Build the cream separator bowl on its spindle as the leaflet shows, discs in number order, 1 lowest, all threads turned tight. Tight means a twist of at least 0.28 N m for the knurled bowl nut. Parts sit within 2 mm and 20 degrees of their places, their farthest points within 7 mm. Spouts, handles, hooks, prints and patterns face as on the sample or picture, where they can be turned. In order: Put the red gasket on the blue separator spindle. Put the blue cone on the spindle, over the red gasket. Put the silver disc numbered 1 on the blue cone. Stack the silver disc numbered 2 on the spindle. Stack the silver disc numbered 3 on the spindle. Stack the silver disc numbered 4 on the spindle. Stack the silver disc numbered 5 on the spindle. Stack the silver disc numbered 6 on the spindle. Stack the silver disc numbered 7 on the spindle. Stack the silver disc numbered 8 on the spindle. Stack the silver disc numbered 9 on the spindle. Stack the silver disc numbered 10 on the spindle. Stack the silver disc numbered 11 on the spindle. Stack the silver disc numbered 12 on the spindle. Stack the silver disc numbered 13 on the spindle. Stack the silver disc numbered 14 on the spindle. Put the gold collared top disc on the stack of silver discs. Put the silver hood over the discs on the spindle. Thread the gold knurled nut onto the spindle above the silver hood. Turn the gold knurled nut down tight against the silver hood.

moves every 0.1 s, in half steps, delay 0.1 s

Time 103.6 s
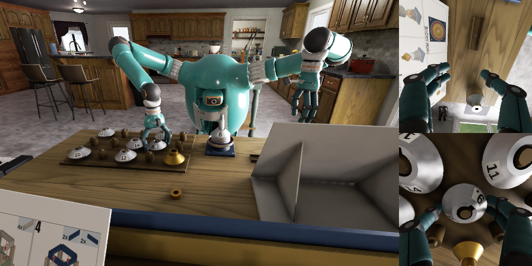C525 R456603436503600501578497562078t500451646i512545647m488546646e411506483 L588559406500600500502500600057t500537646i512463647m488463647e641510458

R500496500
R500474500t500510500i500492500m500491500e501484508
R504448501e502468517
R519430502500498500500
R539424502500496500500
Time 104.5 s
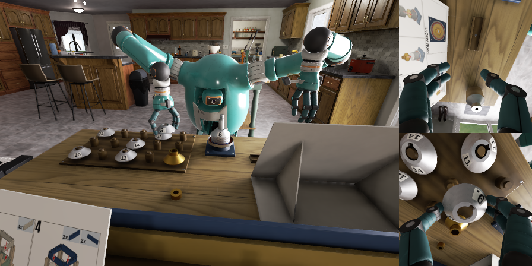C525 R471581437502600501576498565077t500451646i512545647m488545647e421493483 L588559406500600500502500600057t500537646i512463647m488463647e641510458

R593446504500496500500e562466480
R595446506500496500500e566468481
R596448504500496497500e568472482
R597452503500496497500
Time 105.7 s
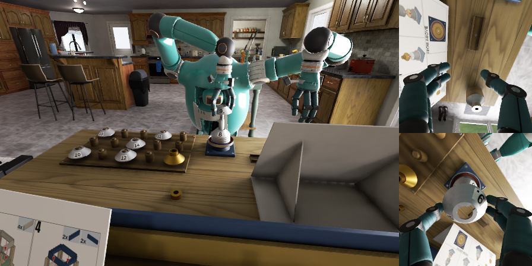C525 R526567440502600501572498570077t500451646i512545647m488545647e461487471 L588559406500600500503500600057t500537646i512463647m488463647e641510458

R500528500
hold
R499500502
hold
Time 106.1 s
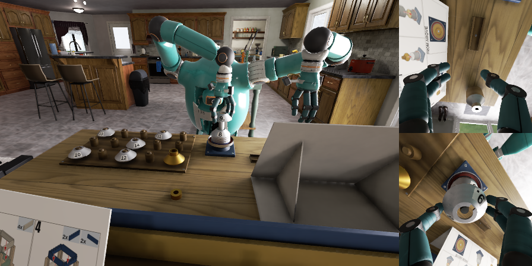C525 R527572440503600501572497570077t500451646i512545647m488545647e461489470 L588559406500600500502500600057t500537646i512463647m488463647e641510458

R498502499
R500516500500500503500
R500530500501500506500
R500532500
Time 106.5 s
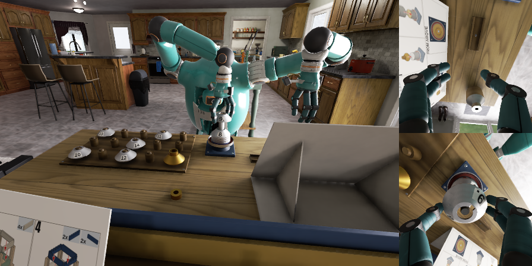C525 R526574440501600501572498570077t500451646i512545647m488545647e462490469 L588559406500600500502500600057t500537646i512463647m488463647e641510458

R498528499
R500528500
R500528500
R500530500
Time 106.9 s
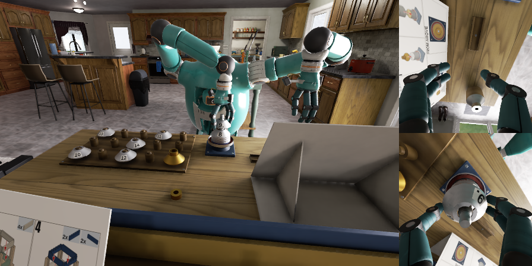C525 R526581440500600501572499570077t500451646i512545647m488545647e463493467 L588559406500600500502500600057t500537646i512463647m488463647e641510458

R500530500t500508500i500495500m500494500
R500528500t500503500i500498500m500498500e511508496
R500524500t500499500i500501500m500501500
R499514502t500498500i500502500m500502500
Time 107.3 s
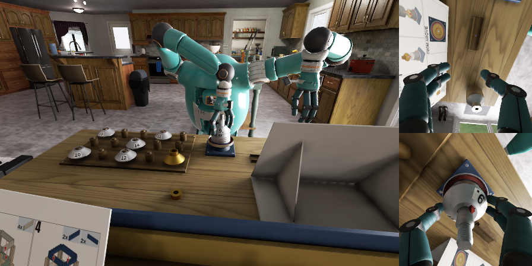C525 R526587440500600501572499570078t500451646i512545647m488546647e465495466 L588559406500600500503500600057t500537646i512463647m488463647e641511458

Rt500497500i500503500m500503500
Rt500496500i500504500m500504500
Rt500497500i500505500m500504500
Rt500499500
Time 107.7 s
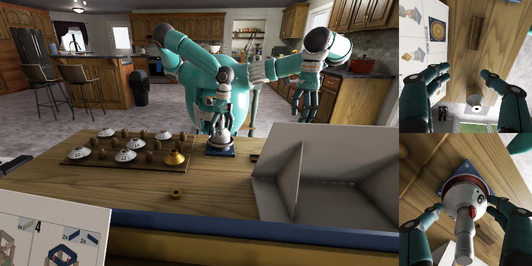C525 R526588440500600501572499570086t500446646i512549647m488550647e465495466 L588559406500600500502500600057t500537646i512463647m488463647e641510458

R499496502t500499500i500504500m500504500
R487480513
R473464527
R459454542
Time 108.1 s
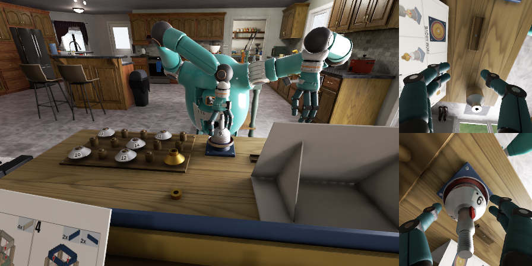C525 R523584443500600501572499570090t500446646i512553647m488553647e461491468 L588559406500600500502500600057t500537646i512463647m488463647e641510458

R446454546502500501500
R425470528
R405490504
R396502487500502500500
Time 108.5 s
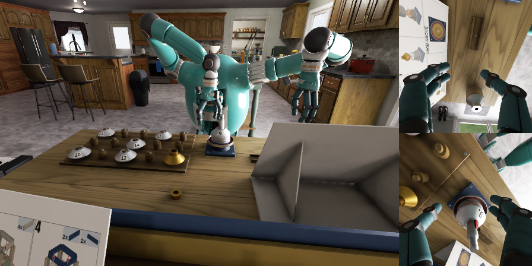C525 R507577449500600501572499570090t500446646i512553647m488553647e446485475 L588559406500600500502500600057t500537646i512463647m488463647e641510458

R395508479500502500500
R396510477
R396510477502502501500
R396510477
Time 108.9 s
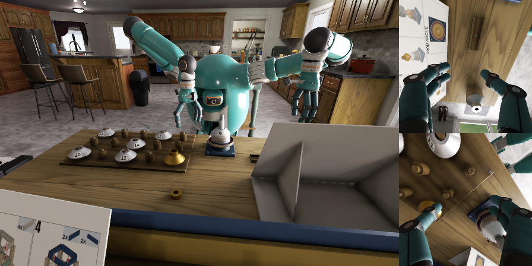C525 R484579444500600501573499569090t500446646i512553647m488553647e428489481 L588559406500600500502500600057t500537646i512463647m488463647e641511458

R397508475500502500500e437516535
R397508475500502500500e443518534
R397510475500502500500e446518536
R396512477500502500500
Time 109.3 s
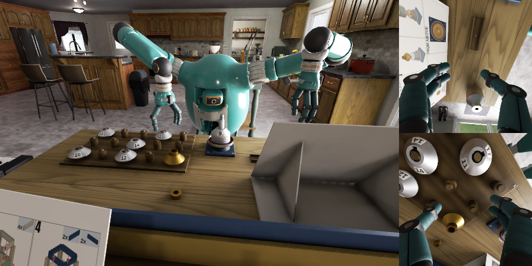C525 R462581438501600501574498568090t500446646i512553647m488553647e415493489 L588559406500600500502500600057t500537646i512463647m488463647e641510458

R396508477500502500500
R397508475500504500500
R399510477
R397510475
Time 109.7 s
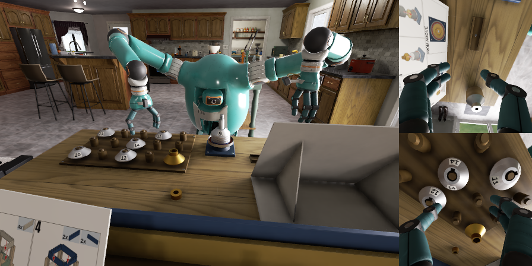C525 R439583433502600501575498566090t500446646i512553647m488553647e406499495 L588559406500600500502500600057t500537646i512463647m488463647e641510458

R397508475499502502500
R397508475
R397508475500502500500e489520501
R396508477500502500500e491520498
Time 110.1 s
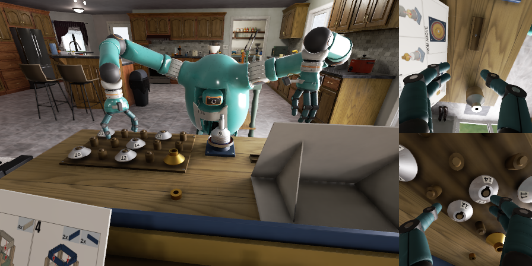C525 R416585427502600501576498565090t500446646i512553647m488553647e401505497 L588559406500600500502500600057t500537646i512463647m488463647e641510458

R397508475e495524491
R397508475500502500500
R399510477
R402518476499502502500
